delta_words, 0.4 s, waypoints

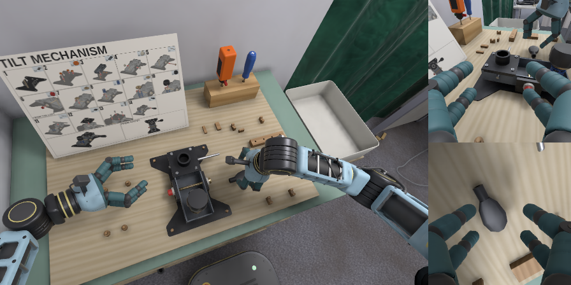R 164 625 250, -8 97 23, 8 -23 97, 52, tips 19 -34 131, 19 34 131, -19 34 131, -19 -34 131. L -142 567 203, 81 22 55, 56 1 -83, 59, tips 19 38 131, 19 -38 131, -19 -37 132, -19 38 131. Base. Camera 692, 9 87 48, 99 -11 0

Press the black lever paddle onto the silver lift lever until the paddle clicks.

R right 4 down 7 away 1 tipnear 12 ccw 22 tipright 7 open 1t500500500i500501500m500500500r500499500 L right 0 open 1t500500500i500500500m500500500r500500501 B500500500
